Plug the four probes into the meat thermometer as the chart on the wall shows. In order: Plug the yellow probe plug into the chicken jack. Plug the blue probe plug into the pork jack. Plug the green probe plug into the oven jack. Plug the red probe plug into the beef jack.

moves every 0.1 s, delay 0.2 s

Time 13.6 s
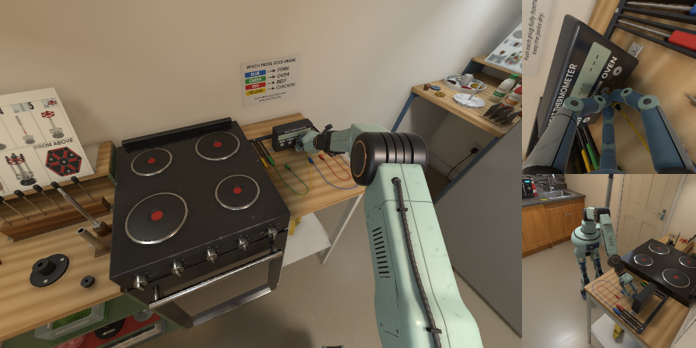C547 R543653443471559575522580445003t500496643i512506646m488505645e554568324

R503500492t500489503m496504501
R504499490i501502501m499502501
R503499492t500495502
R502500495
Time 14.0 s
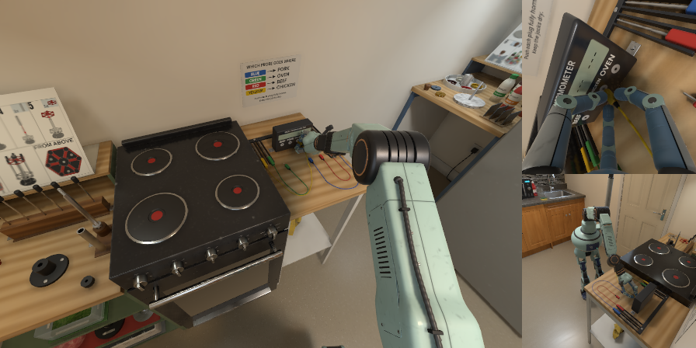C547 R543654441471559575522580445018t500486644i517509646m483509646e555566323

hold
hold
Rt500504500i496497500m504498500
hold
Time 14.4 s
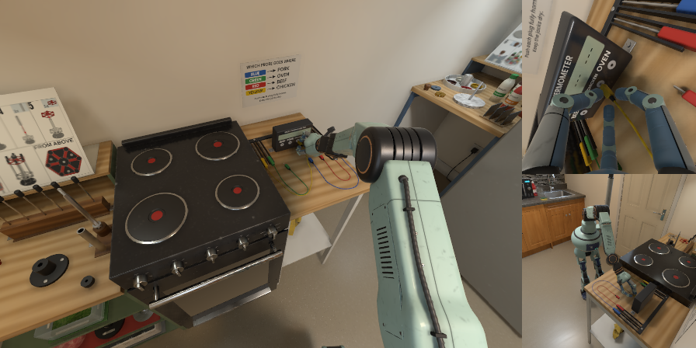C547 R544653438471559575522580445021t500482646i516509647m484509646e555564322

Rt500504500i495497500
Rt500504500i495498500m504498500
Rt500504500i495498500m504498500
Rt500504500i495497500m504498500
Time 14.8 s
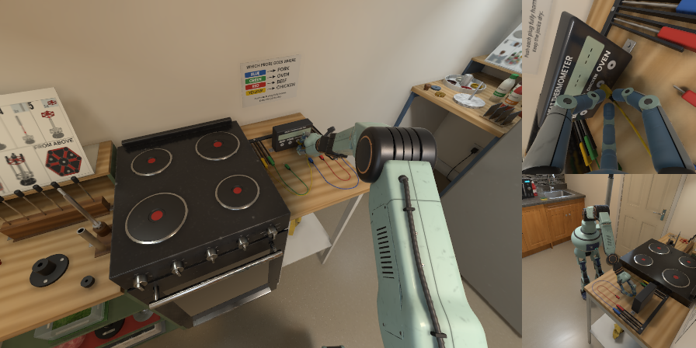C547 R544653438471559575522580445012t500486646i512507647m487507646e555564322

Rt500504500i495497499m504497500
Rt500504500i497498499m504497500
Rt500504500i500500499m500500499
Rt500504500m500501499
